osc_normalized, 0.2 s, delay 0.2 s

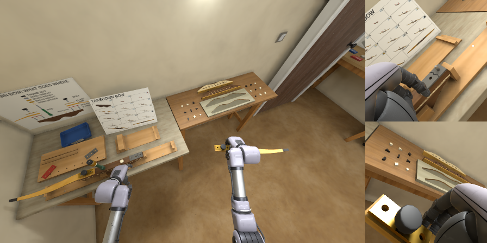R 516 -278 205, 0 -1 -100, 100 0 0, 33, tips 16 23 124, 23 71 125, 5 70 125, -12 43 56, -28 40 51. L 375 318 142, 0 -1 -100, -99 -13 0, 51, tips 15 -3 124, 25 -94 127, 5 -43 75, -11 -40 66, -27 -37 59. Base. Head 0 58. Camera 229 0 968, 53 0 -85, 0 -100 0

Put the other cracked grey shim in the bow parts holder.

[0.000, 0.000, 0.000, 0.000, 0.000, 0.000, 0.63, 0.000, 0.000, 0.000, 0.000, 0.000, 0.000, 0.000, 0.000, 0.000, 0.000, 0.000, 0.000, 0.000, 0.000, 0.000, 0.251, 0.010, -0.015, 0.001, 0.003, 0.198, 0.31, 0.001, -0.005, -0.002, -0.003, 0.042, -0.052, 0.000, 0.000, 0.000, 0.000, 0.000, 0.000, 0.000, 0.000, 0.000, 0.000, 0.000, 0.000, 0.000, 0.000]
